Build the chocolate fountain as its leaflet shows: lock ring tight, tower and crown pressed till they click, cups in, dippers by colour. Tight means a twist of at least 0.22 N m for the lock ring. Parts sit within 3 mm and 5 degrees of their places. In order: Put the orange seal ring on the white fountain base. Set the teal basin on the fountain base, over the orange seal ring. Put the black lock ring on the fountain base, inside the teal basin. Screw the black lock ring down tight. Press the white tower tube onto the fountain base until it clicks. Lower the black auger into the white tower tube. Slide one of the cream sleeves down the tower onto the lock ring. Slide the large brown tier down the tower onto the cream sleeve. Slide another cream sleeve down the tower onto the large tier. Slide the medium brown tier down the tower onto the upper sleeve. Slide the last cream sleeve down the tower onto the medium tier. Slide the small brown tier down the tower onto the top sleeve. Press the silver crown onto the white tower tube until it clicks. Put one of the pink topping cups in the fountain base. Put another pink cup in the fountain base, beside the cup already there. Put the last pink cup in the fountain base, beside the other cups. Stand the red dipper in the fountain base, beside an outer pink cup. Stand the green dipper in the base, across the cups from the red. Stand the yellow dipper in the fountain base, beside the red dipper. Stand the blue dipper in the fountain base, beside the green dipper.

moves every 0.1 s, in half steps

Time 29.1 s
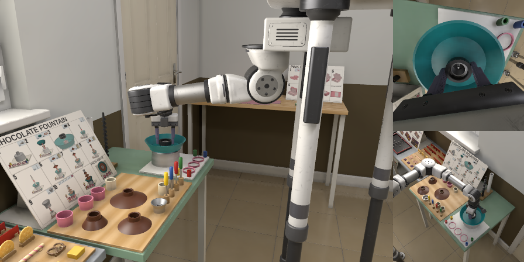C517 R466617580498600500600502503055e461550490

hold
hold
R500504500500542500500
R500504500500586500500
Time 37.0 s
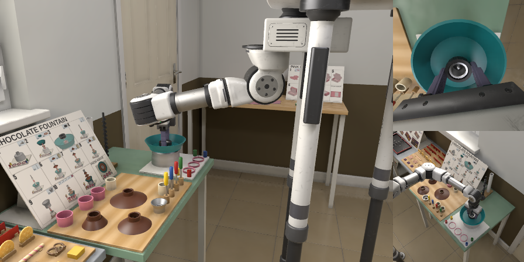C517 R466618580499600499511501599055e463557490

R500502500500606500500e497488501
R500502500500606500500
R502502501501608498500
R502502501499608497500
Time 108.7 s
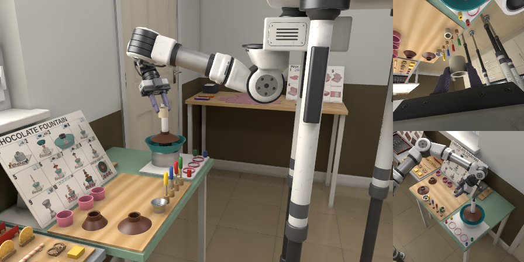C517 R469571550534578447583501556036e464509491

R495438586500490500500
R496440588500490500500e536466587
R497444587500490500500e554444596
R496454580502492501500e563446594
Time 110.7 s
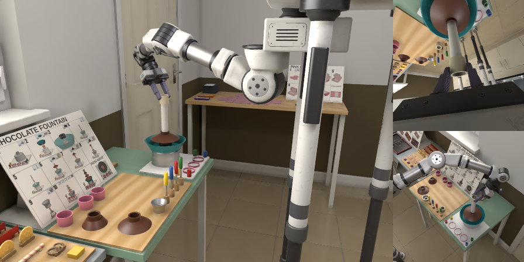C517 R467566579541578452575501566036e478506525

R500520500
R500532500
R500546500
R500556500
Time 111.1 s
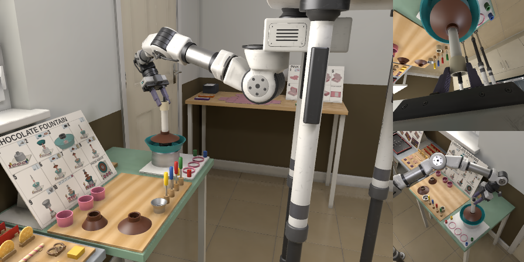C517 R467574579541578452575501566036e477509526

R500560500
R500562500
R500560500
R500560500
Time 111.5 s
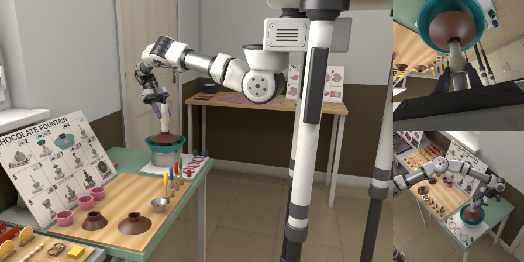C517 R467588579541577452575501566036e475516527

R500554500
R500540500
R500526500
R500518500
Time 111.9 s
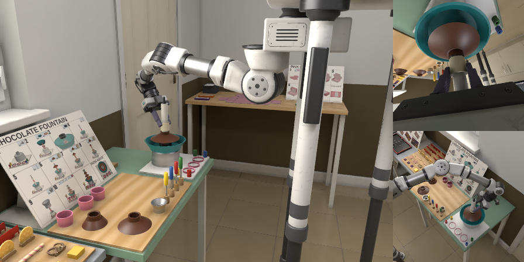C517 R467596579541578452575501566036e475522528

R500510500
hold
hold
R498502499500500500514
R500502500500500500513
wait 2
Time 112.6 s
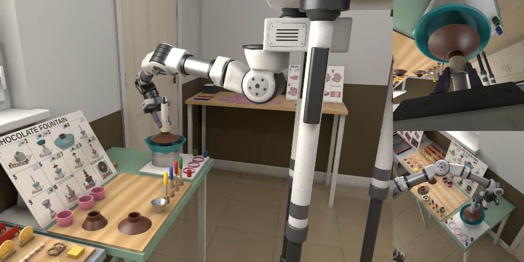C517 R467596579541578452575501566036e475522528

hold
hold
R497496501
R490484508
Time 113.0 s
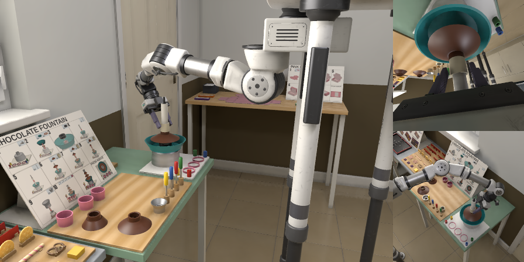C517 R467597579541578452575501566049e475523528

R484468518
R481454524
R479440523500498500500
R482418515500494500500
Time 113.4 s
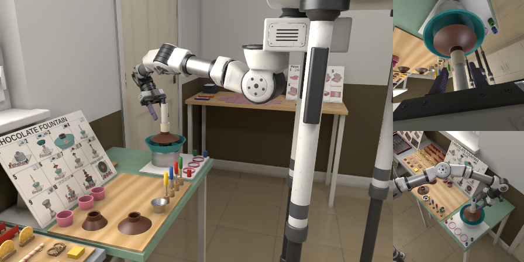C517 R463587584541578453575501567049e478522533

R483406501500492500505e516452505
R470418473500490500500e505440484
R452444448500486500500e488450462
R439484426500486500500e463478441
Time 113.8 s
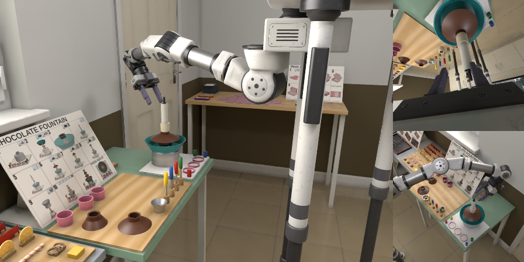C517 R456570579545578456569501573054e478512529

R436516417500490500500e453504427
R438536416500490500500
R439540419500490500500
R439540419500492500500
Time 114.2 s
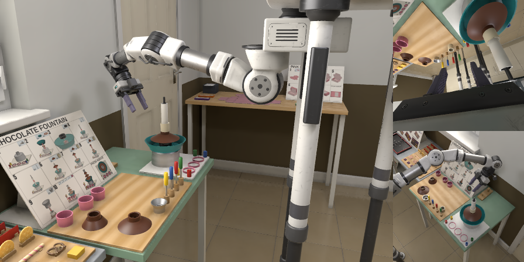C517 R442576560548578460563501578054e470513514

R440540417500492500500
R440540417500492500500
R441542416500492500500
R450544412500490500500
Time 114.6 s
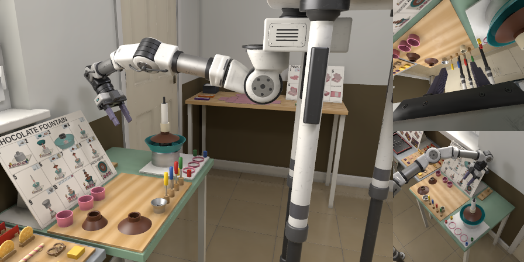C517 R430584542551578464558500582054e464518504

R462544407500490500500
R478542405500490500500
R492542402499490502500e485502412
R506542401499490502500e491494406
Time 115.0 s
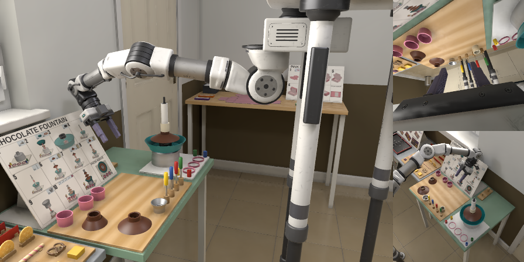C517 R424594521554578467551501586054e461521488

R519542402500492500500e499484408
R530540404500492500500e505484407
R536538405500490500500e508498397
R537538403500490500500e513502401
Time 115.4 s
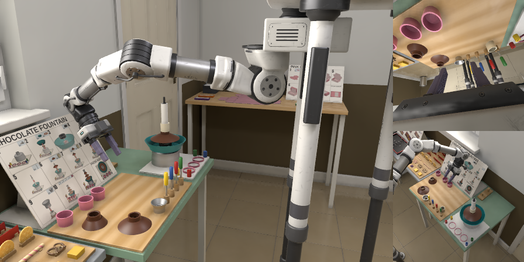C517 R430603500556578471545501589054e462518467

R536538405500492500500
R536538405500492500500e520510412
R536538405500492500500e524520409
R537542408500490500500e527516420
